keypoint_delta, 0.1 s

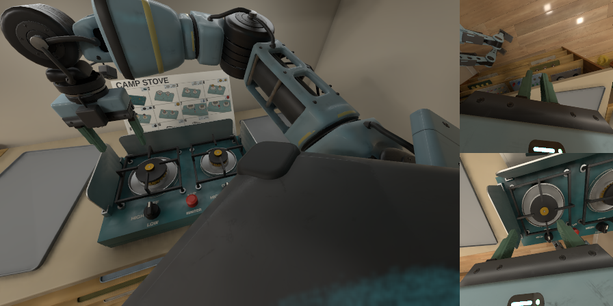R -263 252 278, -1 100 0, 96 1 28, 80. L -416 250 -182, 0 100 0, -97 0 24, 18. Base. Head -54 46. Camera 472, 0 72 69, 100 0 0

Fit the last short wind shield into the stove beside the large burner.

R548495513502500500502500500 L500500500499499499499499499 B500500500
